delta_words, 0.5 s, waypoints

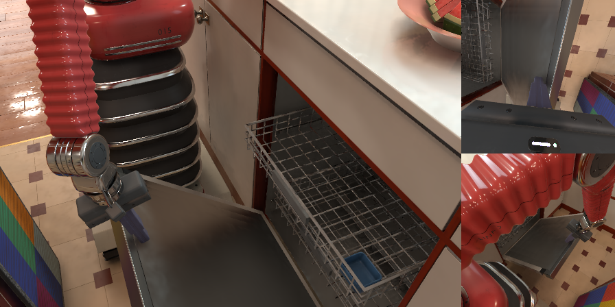R -193 711 510, 23 97 10, -89 25 -38, 0. Camera 1242, 0 68 74, 100 0 0

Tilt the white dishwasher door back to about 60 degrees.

R left 60 down 83 near 24 tipaway 0
